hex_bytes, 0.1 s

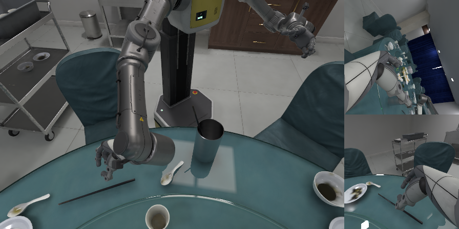R -224 534 232, -54 77 -35, -57 -2 82, 10, tips 17 32 122, 18 70 123, 7 47 80, -11 44 71. L 496 356 693, -76 -16 -63, -58 -26 77, 104, tips 9 10 133, 25 -112 135, 7 -113 135, -11 -113 131. Camera 1451, 0 76 65, 100 1 0

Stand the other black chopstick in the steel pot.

7B57FE858800800800E918008008008008008008008008008008008007917E57F2800800800000800800800800800800800800800800800800
